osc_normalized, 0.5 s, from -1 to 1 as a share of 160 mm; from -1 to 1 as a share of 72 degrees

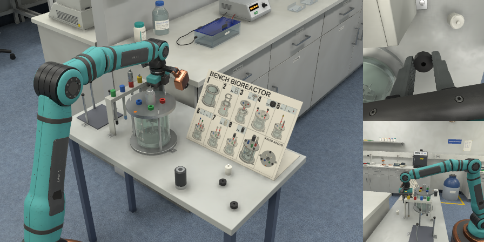R 720 366 108, 0 0 -100, 88 47 0, 26. Camera -20 -1125 1072, 41 73 -55, 86 -51 -3

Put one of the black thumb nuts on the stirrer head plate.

[-0.008, -0.027, 0.351, -0.004, 0.001, 0.793, 0.99]
